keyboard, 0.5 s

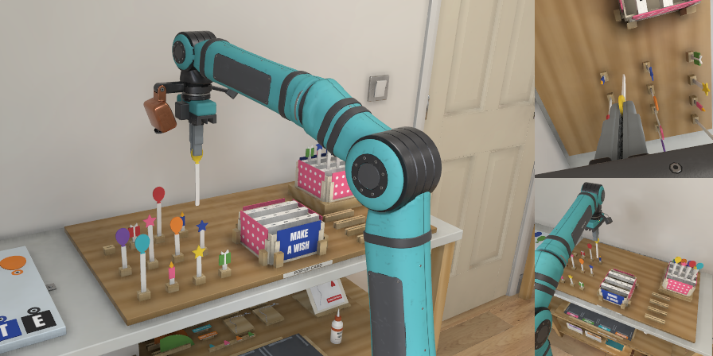R -149 398 1239, -1 100 -1, 53 0 -85, 2. Base. Camera 654, 1 35 94, 100 -4 0

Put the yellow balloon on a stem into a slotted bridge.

> d137 f1 w44 x2
